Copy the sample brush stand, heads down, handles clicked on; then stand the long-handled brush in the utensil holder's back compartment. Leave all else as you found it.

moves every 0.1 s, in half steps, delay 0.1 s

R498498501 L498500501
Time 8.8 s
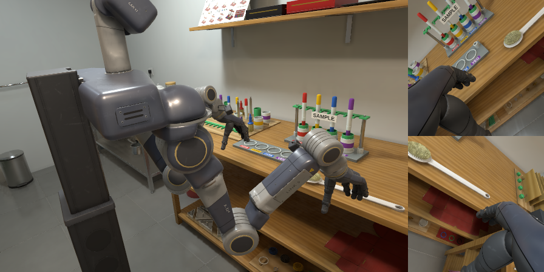C521 R582616408500600500585500553096t515488623i521606624m504606625r487607622l472604602e508620390 L520600491500600500415500447096t515512623i521394624m504394625r487393622l472396602e468600431

hold
Li501500500r500511501l500502501
L496498501i502500500m501500500r500542494l502524507
Li502500500m502500500r502563467l506554496
Lr503549448l507560468
Ll505537455
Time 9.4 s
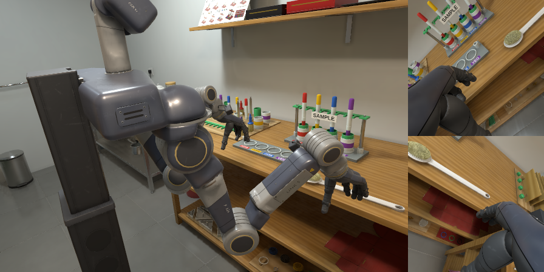C521 R582616408500600500585500553096t515488623i521606624m504606625r487607622l472604602e508620390 L520600491500600500415500447096t515512623i523395624m505394625r489451601l476439605e468600431

Lr501503481l501510466
Ll500500486
Lt500499500i500502501m500501500r500500495l500499494
L492492513500498500500t500491501i500512501m500509500
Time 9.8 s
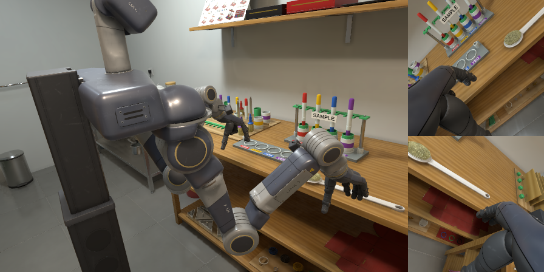C521 R582616408500600500585500553096t515488623i521606624m504606625r487607622l472604602e508620390 L520600491500600500415500447096t515512623i523394624m506394625r490461570l478462562e468600431

L484482535500496500500t500489501i500514501m500512500
L475472554499488498500t500488501i501510500m500512500
L468466565499476498500t500495500m500505500
L468466563500468500500i501500500m500501500
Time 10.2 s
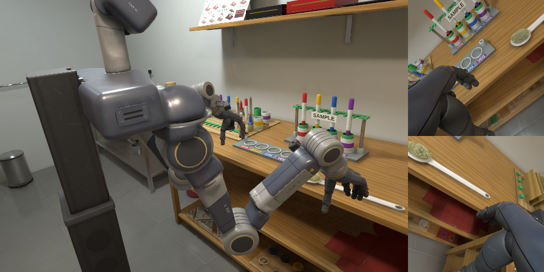C521 R582616408500600500585500553096t515488623i521606624m504606625r487607622l472604602e508620390 L517596500500600500419500441077t515500624i524409626m506407625r490460566l479461560e476596436

L472470555500466500500t500488501i499506500m500506500r500499498l500500499
L472472551500466500500t500498500i499500500m500501500r500499500l501500500e531474517
L474474548500464500500t500489500i499504500m500505500r500500499l500500499
L473474547500464500500t500504500i500498500m500499500r500500501l500500501
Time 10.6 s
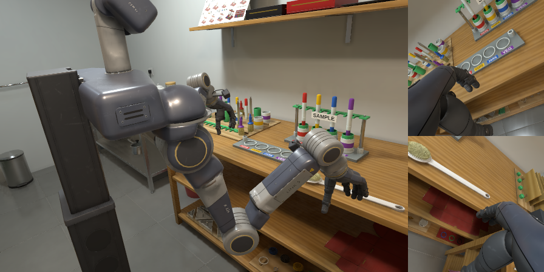C521 R582616408500600500585500553096t515488623i521606624m504606625r487607622l472604602e508619390 L511589512501600500437500423068t515493625i523411626m506410625r490460565l479461559e484590441

L471474547500464500500t500504500
L469474546500464500500
L468474544501464502500
L468474544501466502500l500500499
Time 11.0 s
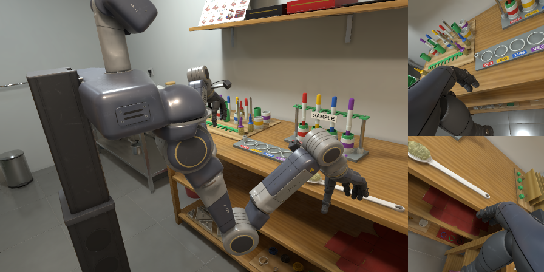C521 R582616408500600500585500553096t515488623i521606624m504606625r487607622l472604602e508619390 L505583522500600499460500408071t515496625i523410626m506410625r490460566l479461560e489585447

L467474542502466499500
L465474541502464499500
L465474541500464500500e521472531
L462474539500464500500
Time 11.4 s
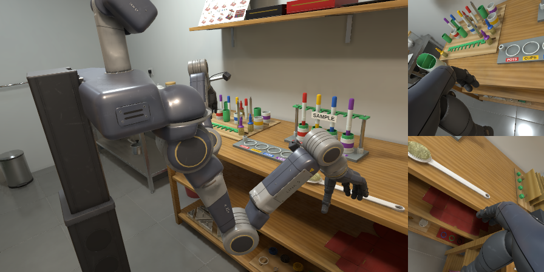C521 R582616408500600500585500553096t515488623i521606624m504606625r487607622l472604602e508620390 L498578532500600500486500401072t515496625i523410626m506410625r490460566l478461559e494580454

L459474536500466500500
L457474535500466500500
L456474533500464500500e516462522
L454474532500464500500e516458516
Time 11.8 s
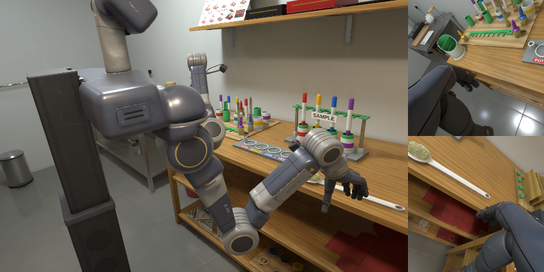C521 R582616408500600500585500553096t515488623i521606624m504606625r487607622l472604602e508619390 L490572540500600500513500401072t515496625i523410626m506410625r490460566l478461559e497574461

L450476529500464500500e512468530
L442480535500466500500e508480546
L436486542500472500500e505484555
L443502537500480500500e501496542
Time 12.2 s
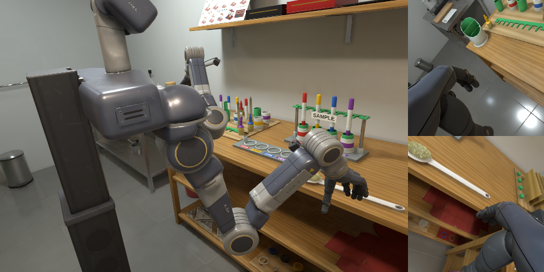C521 R582616408500600500585500553096t515488623i521606624m504606625r487607622l472604602e508620390 L479567548501600500538499408072t515496625i523410626m506410625r490460566l478461559e499568470

L459520524501490502500
L480522509501496502500
L492510501
hold
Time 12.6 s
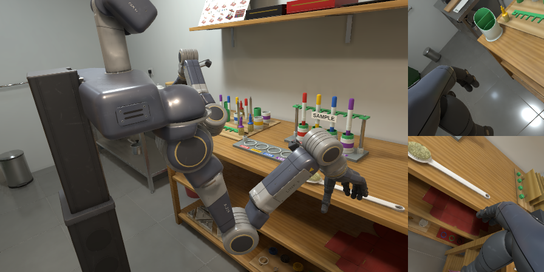C521 R582616408500600500585500553096t515488623i521606624m504606625r487607622l472604602e508620390 L472571552500600499545500411072t515496625i523410626m506410625r490460566l478461559e499570473

hold
L498500501
B500502499
B501508495
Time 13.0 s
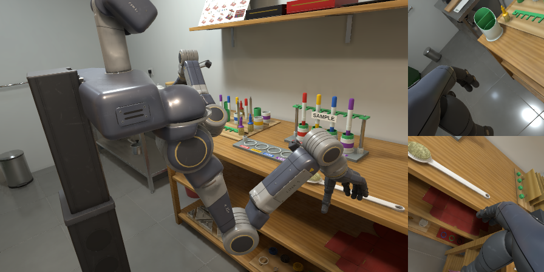C521 R582616408500600500585500553096t515488623i521606624m504606625r487607622l472604602e508620390 L472571552500600500545500411072t515496625i523410626m506410625r490460566l478461559e499570473

B503515489
B504523484
L496502506499500498500 B505531480
B507538475
